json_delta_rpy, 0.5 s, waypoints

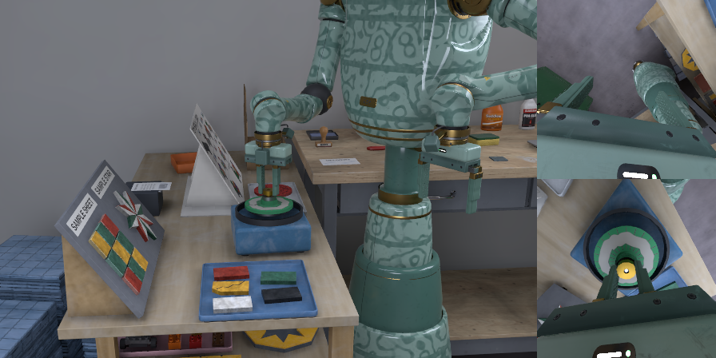R 396 -90 145, 0 0 -100, -49 87 0, 29. L 280 373 221, 0 0 -100, 0 -100 0, 110. Base. Camera 1246 1111 622, -55 -78 -29, -81 58 -1

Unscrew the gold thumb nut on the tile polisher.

{"right": {"position": {"x": 0.9, "y": 0.4, "z": -0.2}, "rotation": {"roll": -0.7, "pitch": 0.0, "yaw": 59.2}, "grip": 0.17}, "left": {"position": {"x": 0.2, "y": 0.2, "z": -0.2}}, "base": {"forward": -0.1, "left": 0.1, "turn_left": 0.0}}
